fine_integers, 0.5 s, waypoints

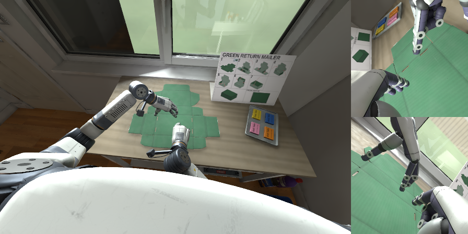R 374 41 813, 36 -2 -93, 93 9 36, 72, tips 15 -12 123, 15 106 124, 6 44 75, -10 40 66, -21 39 60. L 487 134 808, 10 1 -99, -12 99 0, 96, tips 15 12 123, 21 -106 124, 4 -106 125, -13 -107 122, -28 -104 102. Base. Head 10 57. Camera 119 12 1376, 54 9 -84, 17 -99 0
37404,4092,81280,19227,20855,3307,7193,1509,-1226,12300,1525,10561,12372,613,4372,7469,-970,3968,6600,-2120,3885,5955,48667,13388,80850,-1866,30303,69,9600,1502,1199,12308,2112,-10565,12424,397,-10619,12530,-1257,-10690,12154,-2816,-10437,10222,0,0,0,1720,9947

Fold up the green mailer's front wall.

34284,3291,78840,21597,20539,2132,7156,1492,-1200,12307,1537,10567,12406,601,4336,7478,-979,3973,6590,-2064,3894,5977,48649,13412,80862,-1867,30302,75,9600,1501,1195,12310,2112,-10562,12425,397,-10616,12531,-1257,-10692,12153,-2816,-10435,10223,-9,22,-2,1742,9929
